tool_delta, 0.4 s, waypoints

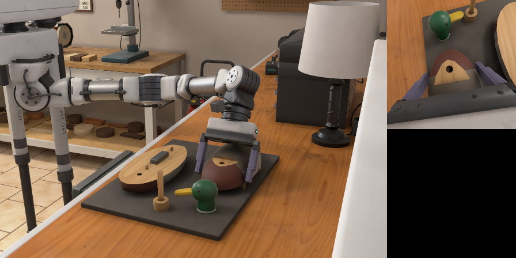R 65 445 967, -23 83 -51, -92 -1 40, 110. Base. Camera 1508, 0 33 94, 100 1 0

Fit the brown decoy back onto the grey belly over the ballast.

R500500500500500500487 B500500500
